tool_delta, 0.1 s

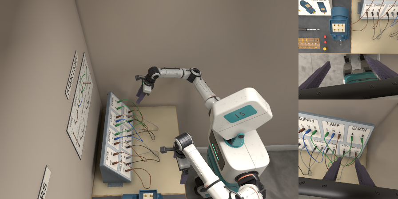R -104 1309 1119, -42 91 0, -3 -2 100, 49. L 122 1198 562, 0 100 0, -17 0 99, 128. Base. Camera 2427, -2 76 65, 100 2 0

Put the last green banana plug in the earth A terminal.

R496500498502500502500 L501500500500500500500 B500500500
